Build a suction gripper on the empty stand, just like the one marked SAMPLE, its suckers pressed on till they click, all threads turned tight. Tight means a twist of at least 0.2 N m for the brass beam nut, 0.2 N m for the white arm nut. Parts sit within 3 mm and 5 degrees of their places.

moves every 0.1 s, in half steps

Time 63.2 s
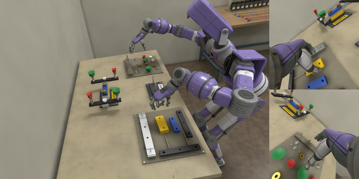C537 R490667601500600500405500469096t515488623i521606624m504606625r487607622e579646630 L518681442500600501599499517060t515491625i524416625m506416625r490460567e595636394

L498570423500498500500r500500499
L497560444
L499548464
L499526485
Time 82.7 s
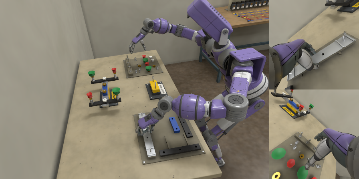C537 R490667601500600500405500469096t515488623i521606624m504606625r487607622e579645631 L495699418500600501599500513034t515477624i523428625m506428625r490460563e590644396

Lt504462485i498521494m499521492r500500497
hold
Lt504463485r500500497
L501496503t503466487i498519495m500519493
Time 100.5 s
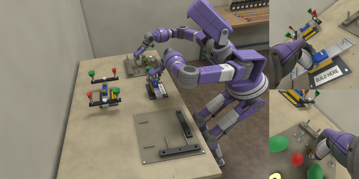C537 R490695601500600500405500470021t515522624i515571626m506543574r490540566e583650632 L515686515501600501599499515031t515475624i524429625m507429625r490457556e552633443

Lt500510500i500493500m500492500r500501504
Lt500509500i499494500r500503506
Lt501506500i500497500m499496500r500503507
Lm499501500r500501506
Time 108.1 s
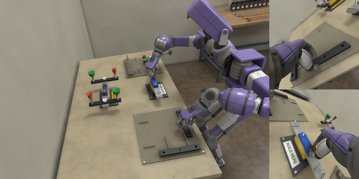C537 R513681524500600500427500432013t516527624i515565626m507545562r490543556e553657608 L549696424500600500599500512042t515481624i524425625m506424625r490460566e639642388

Rt500498500i500502500
Rt500495500i500506500m500500502r500499502
Rt500496500m500499506r500498505
Rt500498500i500503500m500500507r500497507
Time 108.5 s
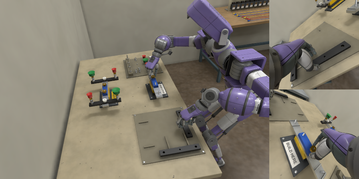C537 R513681524500600500427500432019t515523624i515570626m507544566r490542559e553657608 L549696424500600500599500512042t515481624i524425625m506424625r490460566e639642388

Rm500500506r500498507
Rm500500506r500499505
Rm500499504
Rm500499503
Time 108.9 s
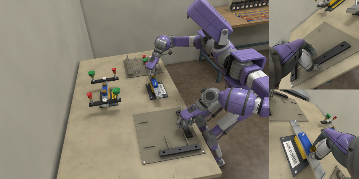C537 R513681524500600500427500432019t515523624i515570626m507543573r490540565e553657608 L549696424500600500599500512042t515481624i524425625m506424625r490460566e639642388

Rm500500502r500500501
hold
R503500497
R516502482
R531502476
R539502496
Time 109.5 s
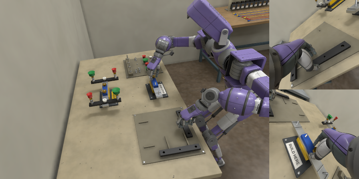C537 R516681521500600500427500432019t515523624i515570626m507544574r490540566e552658607 L549696424500600500599500512042t515481624i524425625m506424625r490460566e639642388

R531500521
R501500523
R474500515
R465502516i499500499
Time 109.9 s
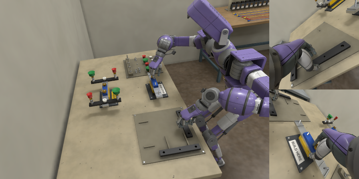C537 R518681524500600500427500432019t515523624i517570626m507544574r490540566e555658610 L550696424500600500599500512042t515481624i524425625m506424625r490460566e639642388

R470502528500500500500
R481502540
R484500535i499494499
R461498489i500494499
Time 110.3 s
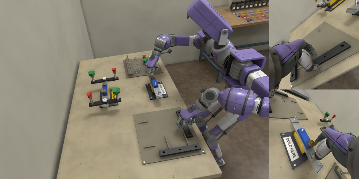C537 R513682531500600500427500432020t515523624i515572625m507544574r490540566e558657613 L549696424500600500599500512042t515481624i524425625m506424625r490460566e639642388

R445500450i500498500e455500445 L501500498
R475502454
R518500478
R534498486
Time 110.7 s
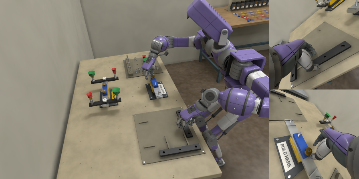C537 R508682523500600500427500432020t511522624i515570625m507544574r490540566e552657606 L549696423500600500599500512042t515481624i524425625m506424625r490460566e639642388

R529498476
R519500462t506503500
R518500464t508507500
R538500506t506511499
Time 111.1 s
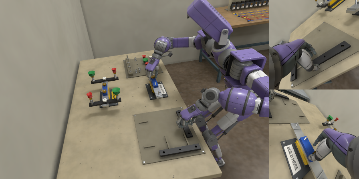C537 R513682518500600500427500431022t515520625i515570625m507544574r490540566e550658603 L550696423500600500599500512042t515481624i524425625m506424625r490460566e639642388

R554500547t502505499
R523500545t499500500
R482500522t498498500
R465502516
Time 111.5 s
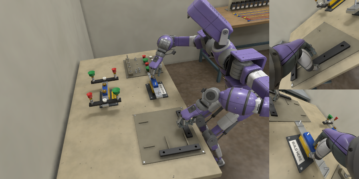C537 R518681524500600499428499431018t516524624i516570625m507544574r490540566e555658610 L550696423500600500599500512042t515481624i524425625m506424625r490460566e639642388

R468500527i499500500
R482500542t499500500
R486500536i500495499
R462500488i500494499
